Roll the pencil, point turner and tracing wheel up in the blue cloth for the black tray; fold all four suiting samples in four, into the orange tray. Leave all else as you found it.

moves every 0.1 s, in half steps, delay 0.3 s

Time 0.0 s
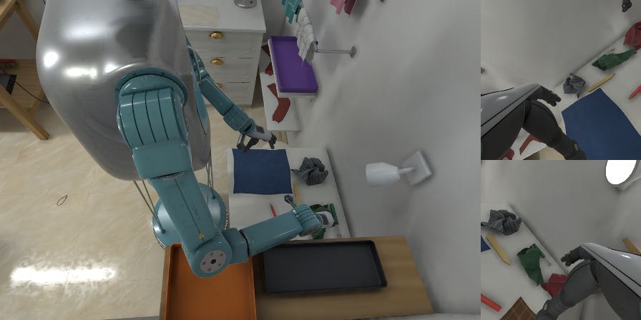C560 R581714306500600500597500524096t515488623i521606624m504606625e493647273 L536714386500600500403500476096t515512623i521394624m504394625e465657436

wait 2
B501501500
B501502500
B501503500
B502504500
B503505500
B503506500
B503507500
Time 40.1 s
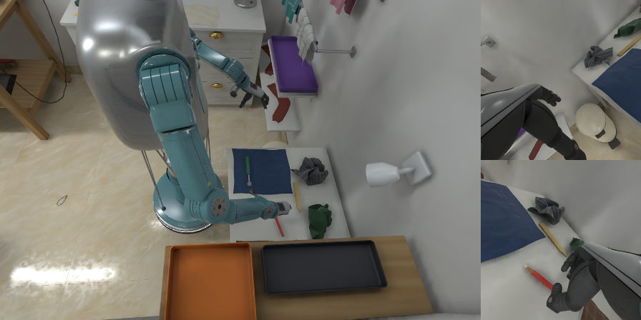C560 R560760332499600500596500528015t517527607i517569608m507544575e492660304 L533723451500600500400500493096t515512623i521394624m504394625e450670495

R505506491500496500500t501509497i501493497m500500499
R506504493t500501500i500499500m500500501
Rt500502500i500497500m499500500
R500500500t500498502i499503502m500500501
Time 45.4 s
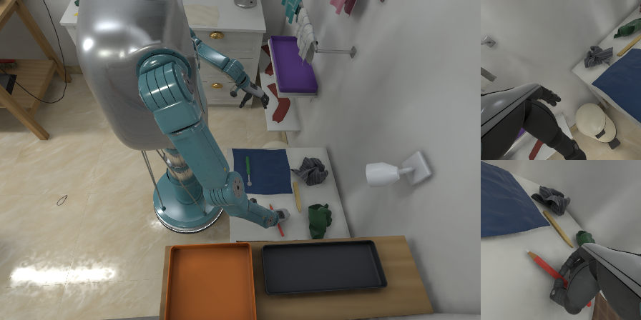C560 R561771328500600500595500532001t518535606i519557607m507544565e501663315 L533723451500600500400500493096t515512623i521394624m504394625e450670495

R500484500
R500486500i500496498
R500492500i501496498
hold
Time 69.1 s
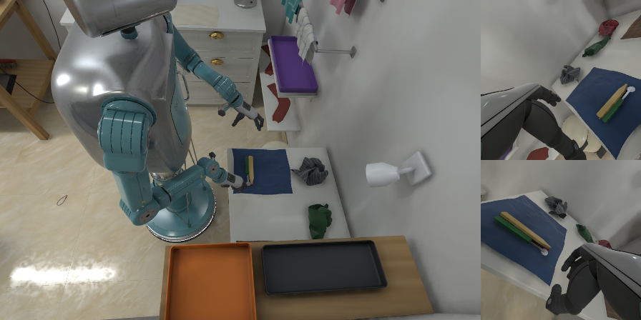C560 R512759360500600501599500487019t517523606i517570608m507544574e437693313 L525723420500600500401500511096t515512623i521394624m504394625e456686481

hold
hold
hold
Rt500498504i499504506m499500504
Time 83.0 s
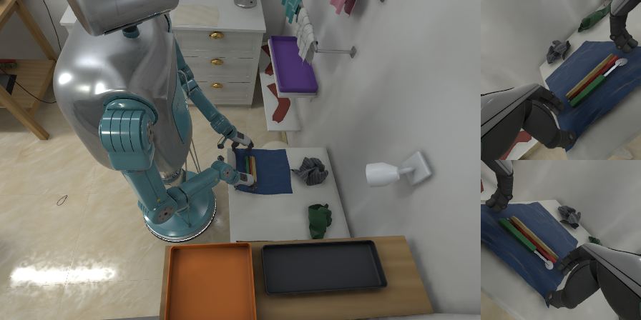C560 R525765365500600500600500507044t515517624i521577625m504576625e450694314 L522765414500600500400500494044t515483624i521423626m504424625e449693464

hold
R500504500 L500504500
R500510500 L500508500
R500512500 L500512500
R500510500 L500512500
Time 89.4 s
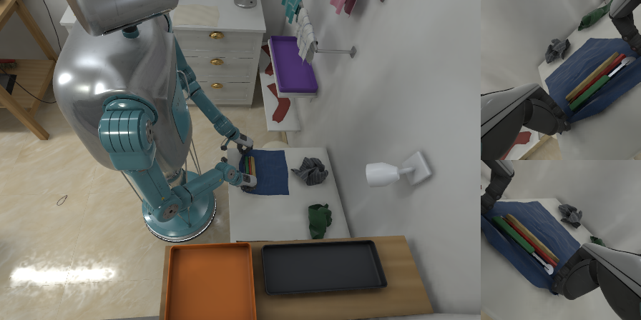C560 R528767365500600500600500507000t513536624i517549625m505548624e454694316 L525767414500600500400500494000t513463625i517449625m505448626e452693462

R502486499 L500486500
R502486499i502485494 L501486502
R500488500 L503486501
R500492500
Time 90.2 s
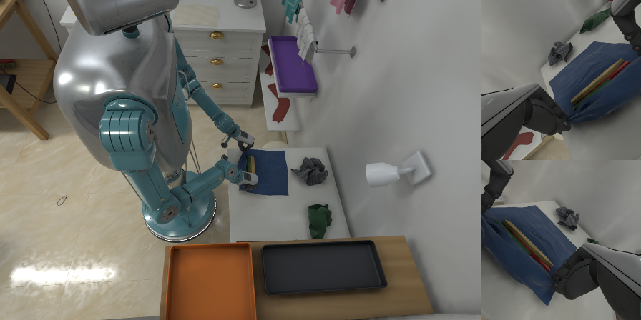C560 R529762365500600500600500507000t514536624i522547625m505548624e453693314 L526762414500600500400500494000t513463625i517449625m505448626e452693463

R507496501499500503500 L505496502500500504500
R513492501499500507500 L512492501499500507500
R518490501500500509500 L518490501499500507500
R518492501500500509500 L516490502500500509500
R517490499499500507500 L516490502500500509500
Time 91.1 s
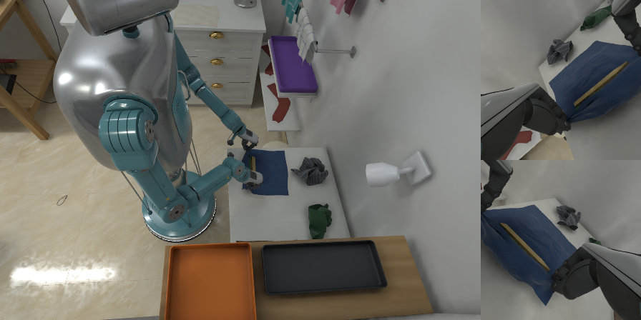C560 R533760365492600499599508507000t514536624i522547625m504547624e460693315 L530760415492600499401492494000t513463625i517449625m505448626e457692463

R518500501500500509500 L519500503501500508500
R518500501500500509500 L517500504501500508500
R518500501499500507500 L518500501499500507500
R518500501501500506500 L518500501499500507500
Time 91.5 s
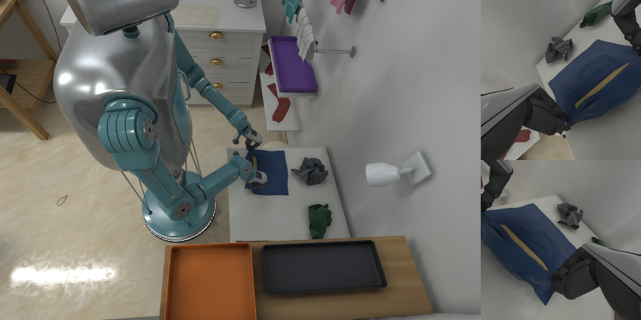C560 R537759365485599499599515507000t514537624i522547625m504547624e465692317 L534759415485599499401485494000t513463625i517449625m505448626e463690462

R517500499500500509500 L518500501500500509500
R517500499500500509500 L518500501500500509500
R516500502499500507500 L516500502500500509500
R510500502500500504500 L510500502
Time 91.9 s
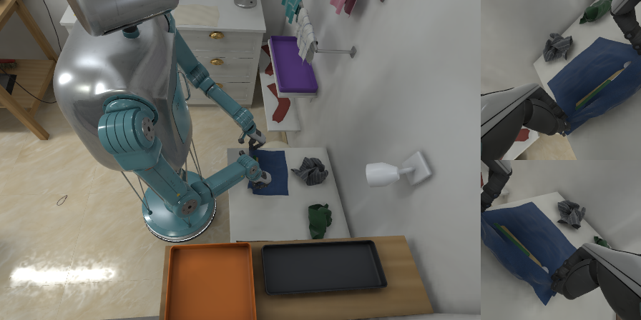C560 R540759365479598499598521507000t514537624i522547625m504547624e470691319 L537759415480598499402480494000t513463625i517449625m505448626e468689460

hold
hold
R505502498 L507500501
R511504500 L512502501
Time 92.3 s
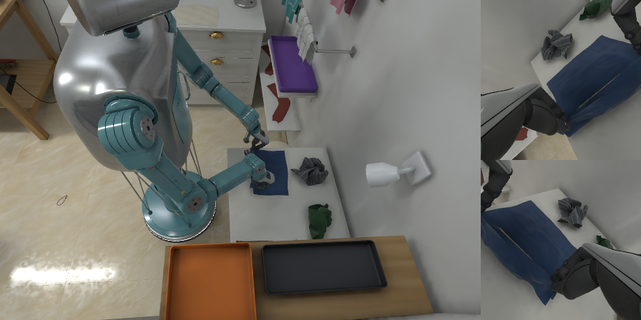C560 R542759366476597498597524506000t514537624i522547625m504547624e474690321 L539759415476597498403476494000t513463625i517449626m505448626e471687458

R515504500 L516504502
R515504500 L516504502
R515502500 L515504500
R513504501 L515504500
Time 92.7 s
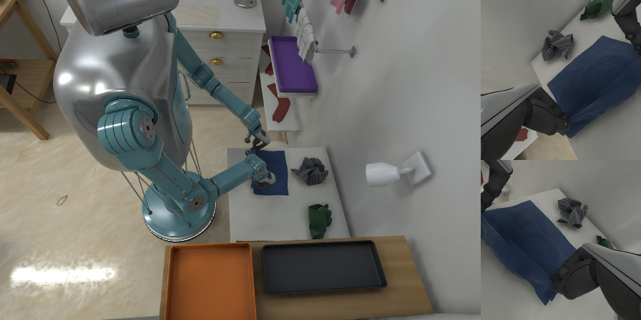C560 R544760366476597499597524507000t514537624i522547625m504547624e475689322 L541760416476597498403476494000t513463625i517449625m505448626e472687457

R515504500 L516504502
R515504500 L514504502
R513504499 L514504502
R513504499 L515504500
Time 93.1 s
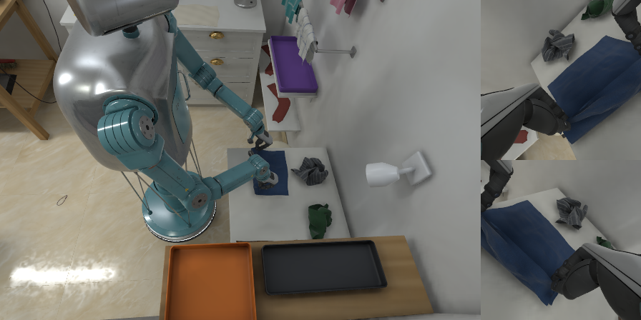C560 R547761366476597499597524507000t514537624i522547625m504547624e478688324 L544761416476597498403476494000t513463625i517449625m505448626e475685455

R513506499499500498500 L513506501499500498500
R511508500500500496500 L510508502500500496500
R507508501500500496500 L510508502
R509510500500500496500 L510510502500500496500
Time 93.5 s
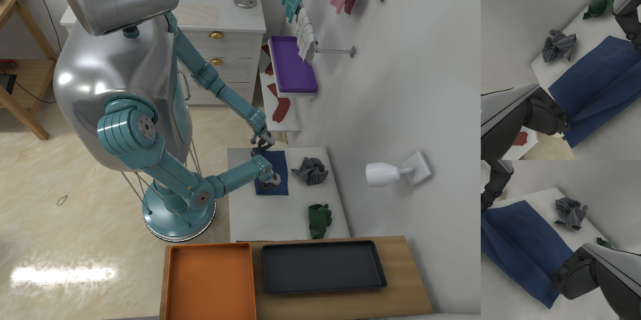C560 R550762366476597498597524506000t514537624i522547625m504547624e480687325 L547762416476597498403476494000t513463625i517449625m505448626e477684453

R509510500500500496500 L509510500499500494500
R509510500500500496500 L509510500502500495500
R508508499500500496500 L509508500502500495500
R508508499500500496500 L510508502500500496500
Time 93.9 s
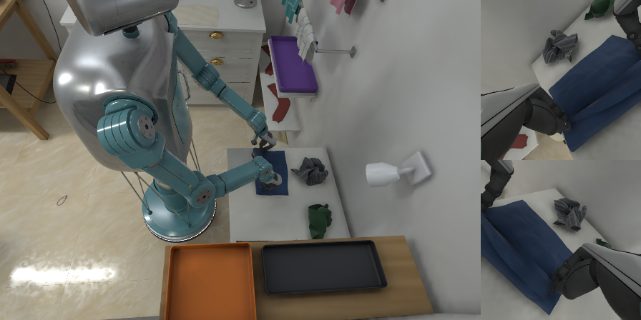C560 R552764366479598499598521506000t514537624i522547625m504547624e481687327 L549764416480598498402479494000t513463625i517449625m505448626e478684452

R504506500500500496500
hold
hold
hold
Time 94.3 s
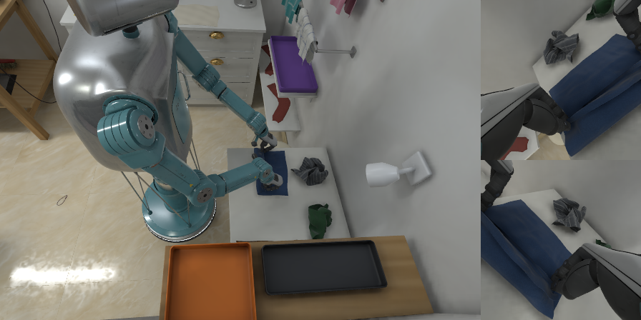C560 R553765366482598499598518506000t514537624i522547625m504547624e481687328 L551765416482598499402482494000t513463625i517449625m505448626e479683451

L500502500
hold
L500500500
R502498499e504506489 L500498500e500510509
Re502518484 Le496522517
Re499530483 Le496534521
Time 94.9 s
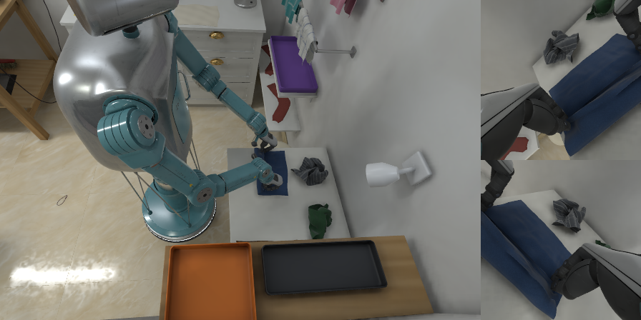C560 R553765366483598499598517506000t514537624i522547625m504547624e481687328 L551765416482598499402482494000t513463625i517449625m505448626e479683450

Re495536485 Le496538521
Re497536484 Le496538521
R499500498e498532486 L501500502e498534516
R499502498e500526489 L501502502e499526512
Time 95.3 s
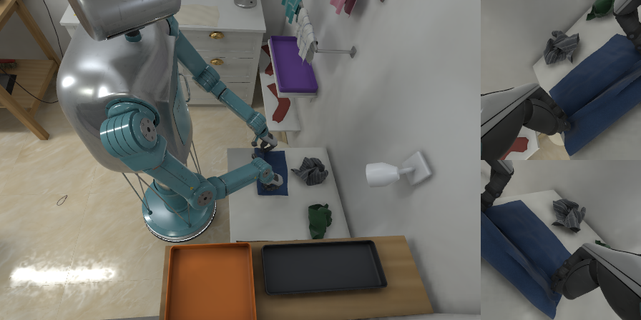C560 R554765366483598499598517506000t514537624i522547625m504547624e481692324 L551765416482598499402482494000t513463625i517449625m505448626e478689454

R500502500e500514496 Le501516506
hold
hold
hold
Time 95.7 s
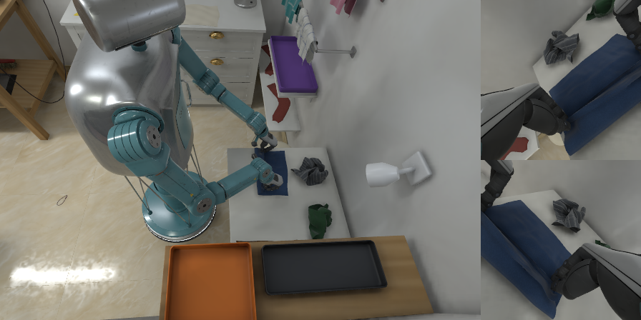C560 R553765366483599499598517506000t514537624i522547625m504547624e480698322 L551765416482598499402482494000t513463625i517449625m505448626e478695457

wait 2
Rt503518493i498490495m500497498
R502502499t502507497i499503500m500506500
R504502498t501496500i499510500m500514501
R504500500t500493501i500516501m500515501
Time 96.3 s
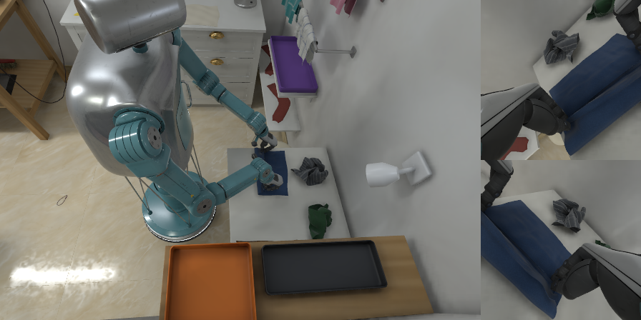C560 R554765366483598499598517506000t515536624i522547625m504547624e480698322 L551765416482598499402482494000t513463625i517449625m505448626e478695457

R504500500t500490501i499516499m500513501
R505500502t500494501i499510501m500506501
Rt500498500i499503500m500502500
R503500501
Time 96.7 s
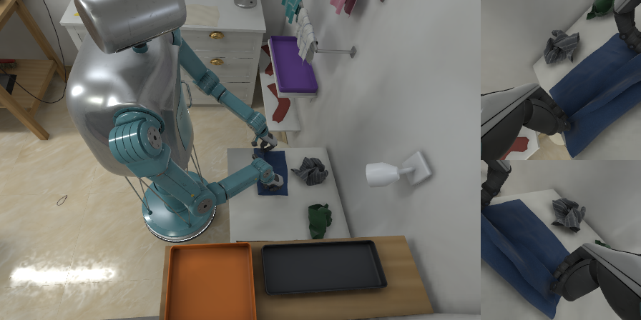C560 R554765366483598499598517506019t515530624i521564625m504564625e481698322 L551765416482598499402482494000t513463625i517449625m505448626e478695457

R502500499
hold
hold
R500490500499500498500
R498482501500500496500
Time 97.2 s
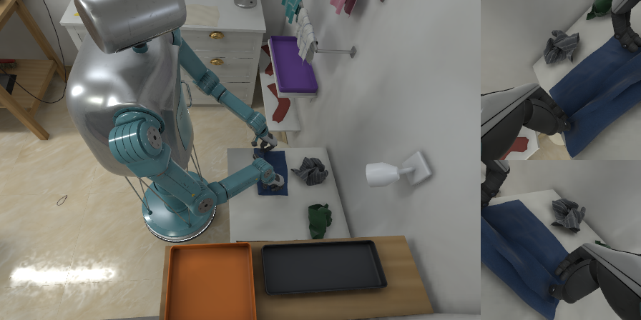C560 R555765366483598499598517506021t515529624i521565625m504564625e482697323 L551765416482598499402482494000t513463625i517449625m505448626e478695457

R496478500501500493500
R496478500501500493500
R497478499499500494500
R498480501500500496500
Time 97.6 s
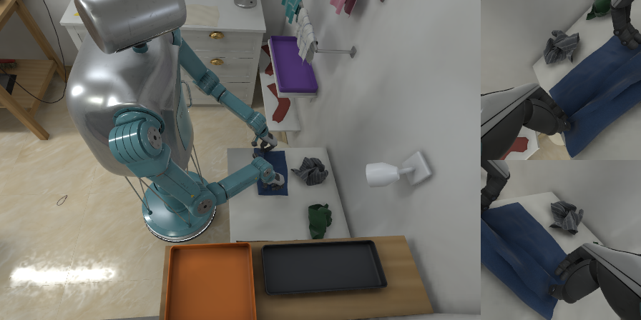C560 R555762366486599499599514507021t515529624i521565625m504564625e480698321 L551765416482598499402482494000t513463625i517449625m505448626e478695457

R498488501
hold
hold
hold
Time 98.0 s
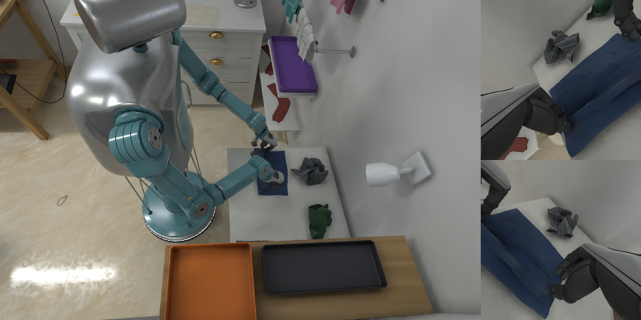C560 R554758366489599499599511507021t515529624i521565625m504564625e478698319 L551765416482598499402482494000t513463625i517449625m505448626e478695457

R496500506503500497500t500494500i500506500m500506500
R492500512508500494500t500489500i500511500m500512500
R489500514512500493500t500485500i500515500m500515500
R489498514512500493500
R489498516510500493500
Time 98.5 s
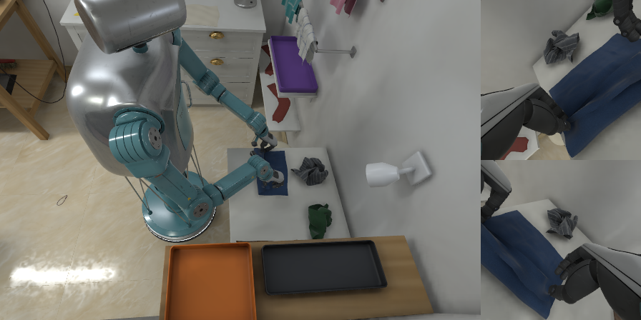C560 R554758367491600502599509507030t515524624i521570625m504570625e477699319 L551765416482598499402482494000t513463625i517449625m505448626e478695457

R490500517510500493500
R488500518510500493500
R488500516510500493500
R489500516510500493500
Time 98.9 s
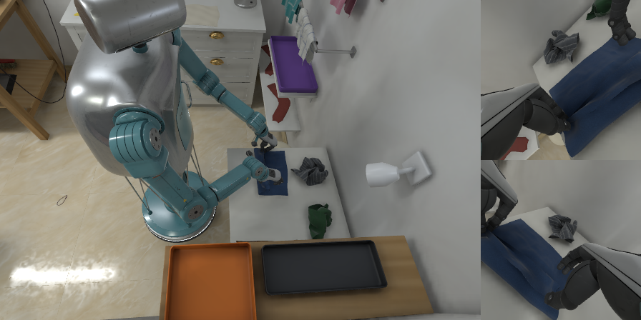C560 R551758371497599511600502507052t515514624i521580625m504580625e473700318 L551765416482598499402482494000t513463625i517449625m505448626e478695457

R489500516512500493500
R489500516512500493500
R489500514510500493500
R489500516510502493500
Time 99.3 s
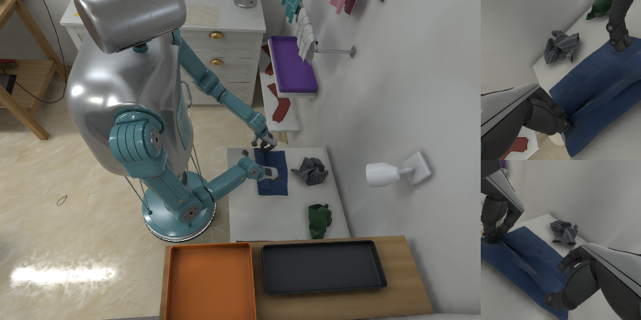C560 R549758375501598518600497507052t515513624i521580625m504580625e468702318 L551765416482598499402482494000t513463625i517449625m505448626e478695457

R489500516511500495500
R493500510507500497500
hold
hold
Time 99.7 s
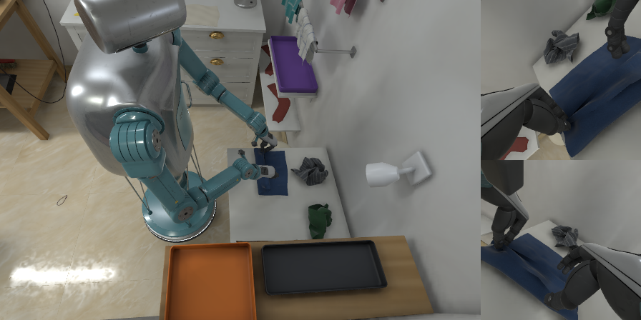C560 R547758378506597526599492507052t515513624i521580625m504580625e464703318 L551765416482598499402482494000t513463625i517449625m505448626e478695457

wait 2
R502506499t500497500i500502500m500503500
R503512501499500503500t500495500i500505500m500505500
R504514500
R504514500500500504500
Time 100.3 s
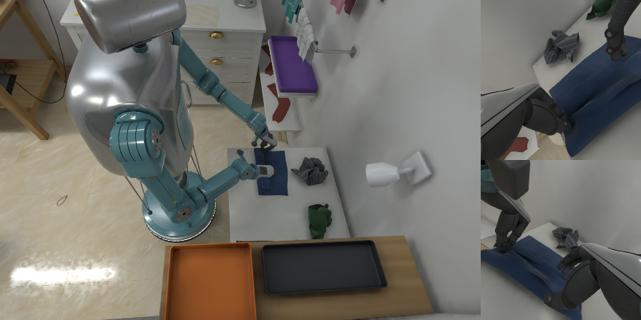C560 R547758379506596527599492506052t515513624i521580625m504580625e464703318 L551765416482598499402482494000t513463625i517449625m505448626e478695457

R503514501
R503514501499500503500
R502512499
R500514500
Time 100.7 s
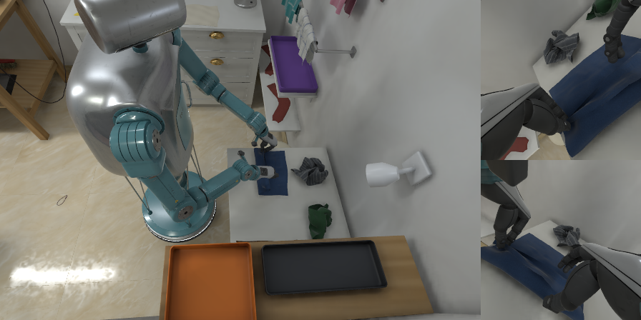C560 R548761379504596526600494506061t515509624i521585625m504585625e466703319 L551765416482598499402482494000t513463625i517449625m505448626e478695457

R500514500
R500514500
R500514500
R500514500
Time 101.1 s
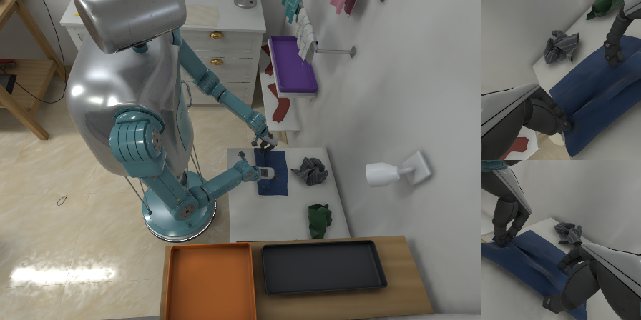C560 R548764379503597526600495507062t515509624i521585625m504585625e466703320 L551765416482598499402482494000t513463625i517449625m505448626e478695457

R500510500
hold
hold
hold
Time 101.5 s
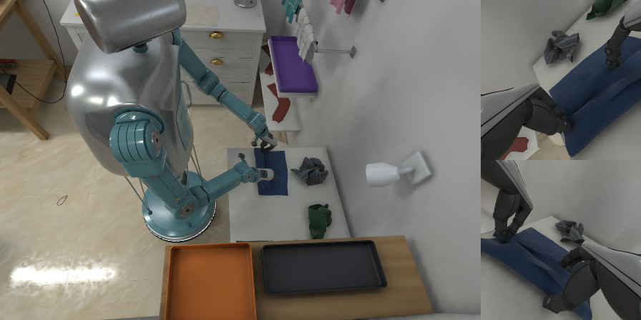C560 R548767379503597526600495506062t515509624i521585625m504585625e466703321 L551765416482598499402482494000t513463625i517449625m505448626e478695457

Rt500506500i500495500m500495500
R497500499
Rt500506500i500495500m500495500
Rt500504500i500495500m500495500
R498500501t500504500i500495500m500495500
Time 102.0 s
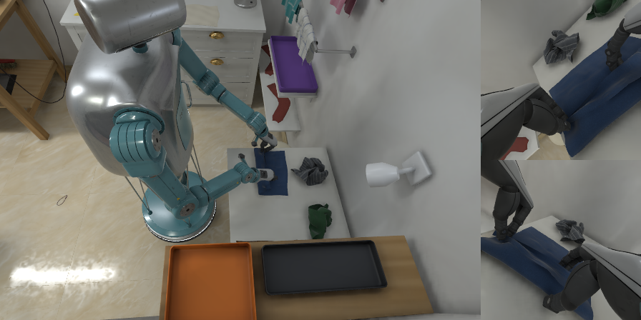C560 R548767379503597526600495506054t515512624i521582625m504582625e466703321 L551765416482598499402482494000t513463625i517449625m505448626e478695457

Ri500495500m500495500
R497500499t500504500i500495500m500495500
R497500499t500504500i500495500m500495500
R497500499t500504500i500495500m500495500
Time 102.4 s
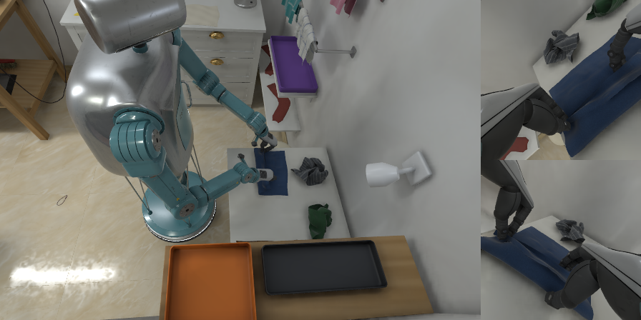C560 R547767379503597526600495506043t515517624i521575625m504575625e466703321 L551765416482598499402482494000t513463625i517449625m505448626e478695457

Rt500504500i500495500m500495500
R497500499t500504500i500495500m500495500
R496500500t500504500i500495500m500495500
Rt500505500i500495500m500500501
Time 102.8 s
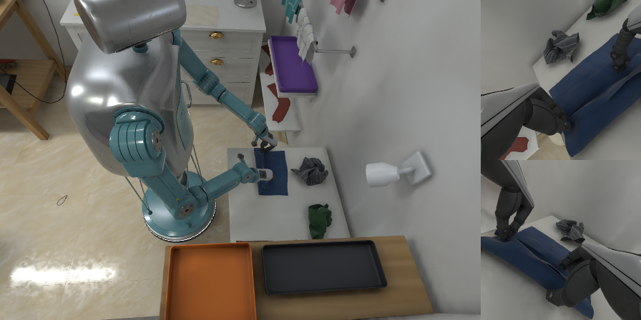C560 R547767379503597526600495506034t515521624i521570625m504570625e465703321 L551765416482598499402482494000t513463625i517449625m505448626e478695457

Rt500505500i501500500m500501500
R497502499t500506500i500501500
R496502500t500506500
Rt500506500
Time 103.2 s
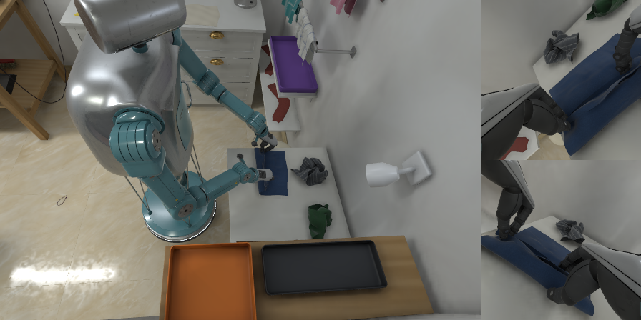C560 R546767378504597526600495506029t515524625i521567626m504570626e465703321 L551765416482598499402482494000t513463625i517449625m505448626e478695457

Rt500507499
Rt500507499
Rt500505498i500496499m500497499
Rt500510497i500493498m500495498
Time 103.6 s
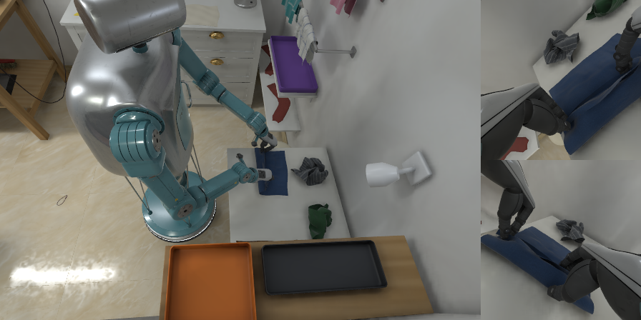C560 R546767378504597526600495506028t516527625i521569626m504571626e464703321 L551765416482598499402482494000t513463625i517449625m505448626e478695457

Rt500513496i500490498m500493498
Rt500514496
hold
hold
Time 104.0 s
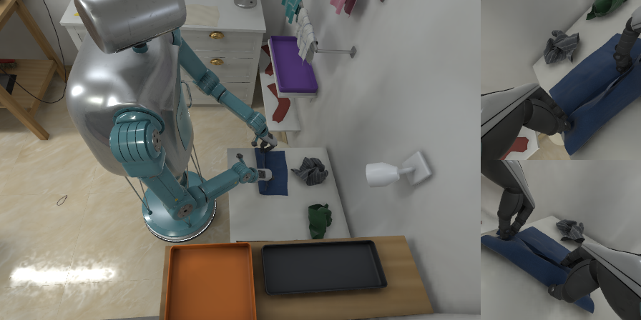C560 R546767379504597526600495506025t516530624i521567625m504571626e464703321 L551765416482598499402482494000t513463625i517449625m505448626e478695457

hold
R500504500501500502500
hold
L502500499t504478492i503513495m499506497
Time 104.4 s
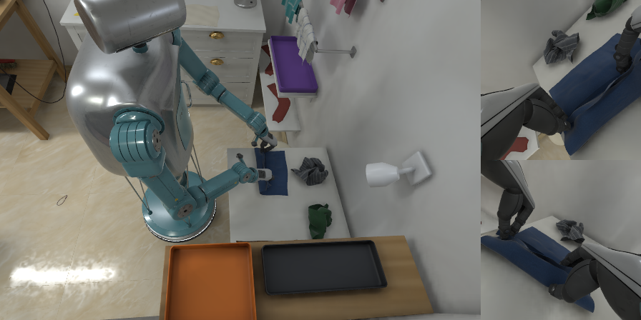C560 R546766379504597526600494506024t516530624i521567626m504571626e464703321 L551765416482598499402482494000t513463625i517449625m505448626e478695457

Lt503492496i503502498m499497498
L504500500t502505499i502487501m499490499
L504500500t501508499i501486500m500488499
L504500500t500511499i501486499m500490500
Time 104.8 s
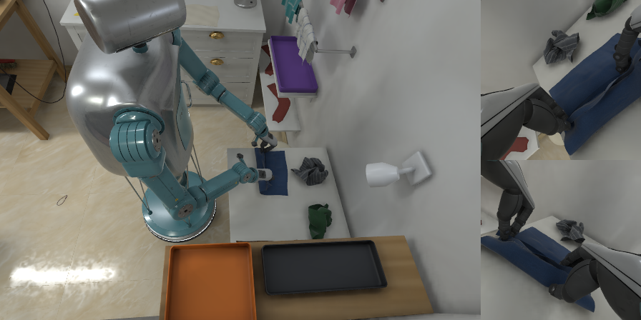C560 R546766379503596526600495506024t516530624i521567626m504571626e465703320 L551765416482598499402482494000t514463625i520449626m504447626e478695457

L504500500t500506500i501495499m500495500
L504500500i500499500m500499500
L504500500
hold
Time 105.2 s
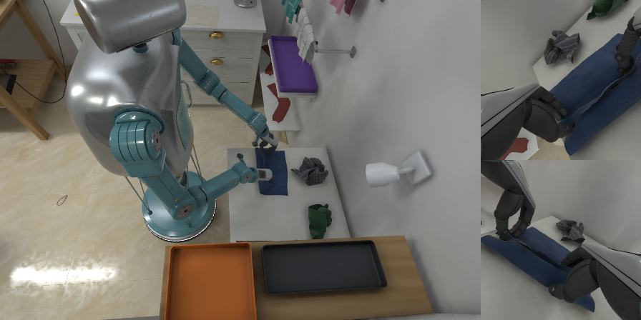C560 R546766379503596526600495506024t516530624i521567626m504571626e465703320 L552765416482598499402482494021t515471624i521434625m504435625e479695456

Li500501500
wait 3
L498492501501500497500
L497482499501500493500
L497478499501498493500
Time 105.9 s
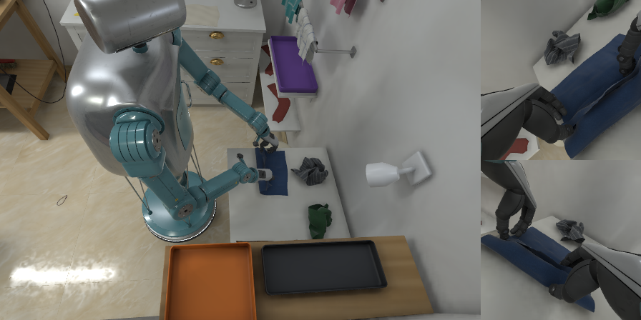C560 R546766379503596526600495506024t516530624i521567626m504571626e465703320 L553765416482598499402482494021t515471624i521436625m504435625e479694456

L497478499499500494500
L497478499499500494500
L498480501501500493500
L500486500
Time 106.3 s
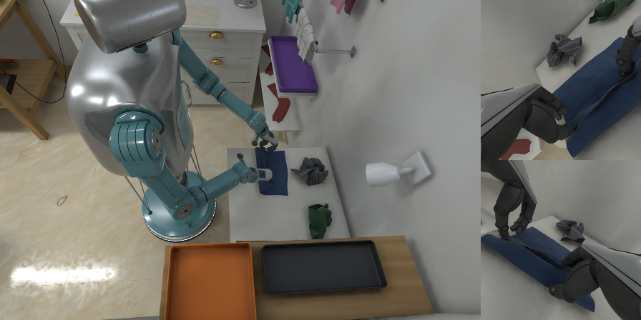C560 R546766379503596526600495506024t516530624i521567626m504571626e465703320 L553762416486599499401486493021t515471624i521436625m504435625e477695458

hold
L500500500
hold
Lt500503500i500496500m500497500
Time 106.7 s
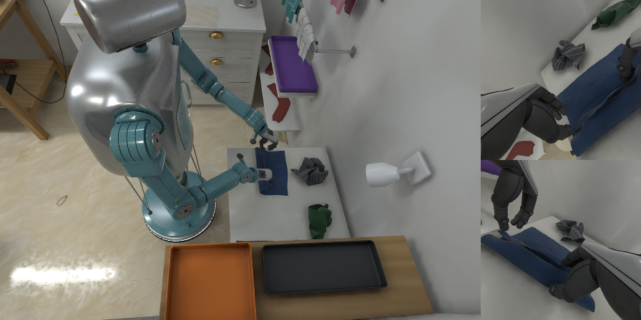C560 R546766379503596526600495506024t516530624i521567626m504571626e465703320 L552758416490600500401490493021t515471624i521436625m504435625e476696460

L496500495495500498500t500509500i500491500m500491500
L493500488491500495500t500514500i500486500m500486500
L492500486490500493500t500517500i500483500m500483500
L492500486490500493500t500513500i500487500m500487500
L492502486490500493500
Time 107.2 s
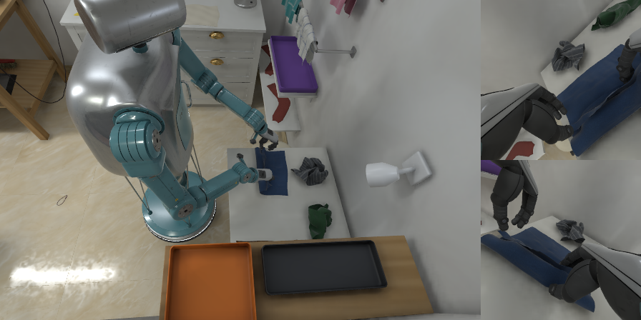C560 R546766379503596526600495506024t516530624i521567626m504571626e465703320 L552758416491600497401491494031t515476624i521430625m504430625e474697460

L489502485490500493500
L490500487490498493500
L492500486490498493500
L492500486489500494500
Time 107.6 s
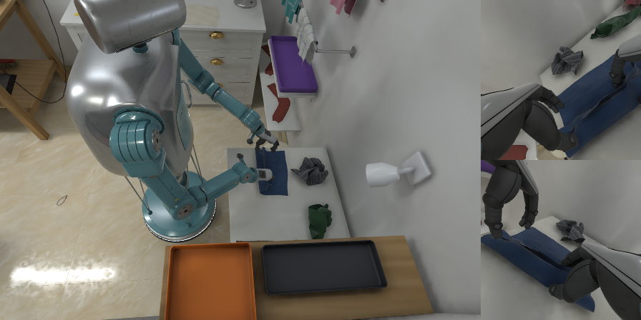C560 R546766379503596526600495506024t516530624i521567626m504571626e465703320 L550758412496599491400495494061t515491624i521415625m504415625e470698461

L492500486489500494500
L492502486490500493500
L492500486490500493500
L492500486490500493500
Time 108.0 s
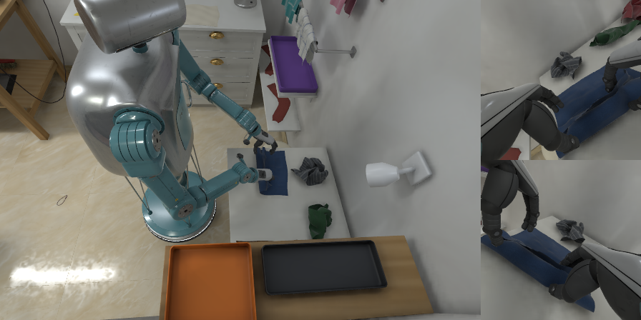C560 R546766379503596526600495506024t516530624i521567626m504571626e465703320 L548758409501599483400500494062t515492624i521415625m504415625e467700462

L493500488490500493500
L494502492
hold
hold
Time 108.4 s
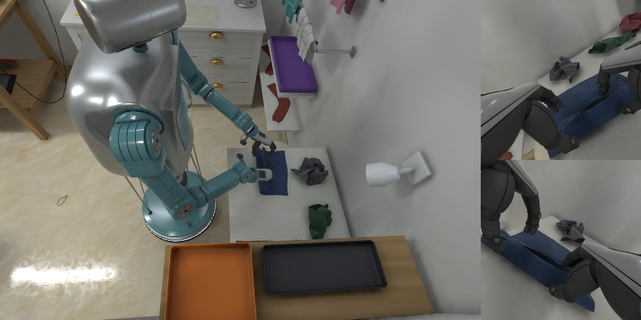C560 R546766379503596526600495506024t516530624i521567626m504571626e465703320 L547758406506597476400504493062t515492624i521415625m504415625e463701462

hold
L502508499e505498502
L502516499e504498500
L503520501
L502520499
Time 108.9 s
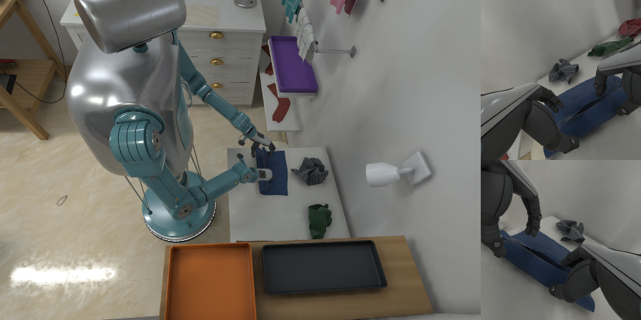C560 R546766379503596526600495506024t516530624i521567626m504571626e465703320 L546758405507597475400505493062t515492624i521415625m504415625e463701462

L502520499
L500520500
L501520502
L501520502
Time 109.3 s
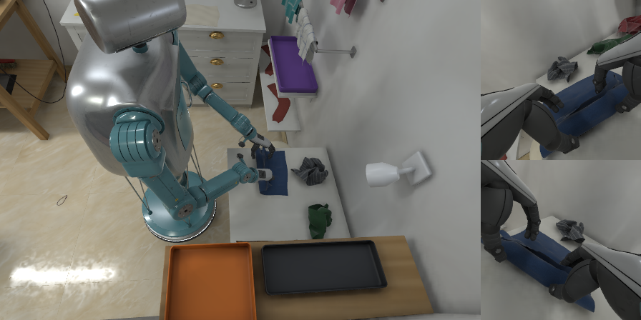C560 R546766379503596526600495506024t516530624i521567626m504571626e465703320 L547763405507597475400505493062t515492624i521415625m504415625e464701460

L502512499
hold
hold
hold
